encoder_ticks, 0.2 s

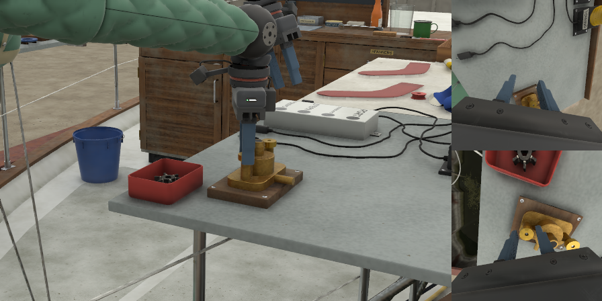R joints 79 35 -95 102 -101 80 -135, 746 -58 80, 0 0 -100, -39 92 0, 36. L joints 76 48 -84 116 -120 81 -54, 751 187 164, 36 -4 -93, 78 -54 32, 44. Torso joints 770. Camera 1072 -1118 424, -31 90 -29, 94 33 2
2952,2447,966,3207,904,2956,516,36,2910,2594,1092,3368,682,2970,1432,44,770

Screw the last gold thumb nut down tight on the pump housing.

2953,2447,966,3208,904,2958,516,0,2910,2594,1092,3368,682,2970,1432,44,770
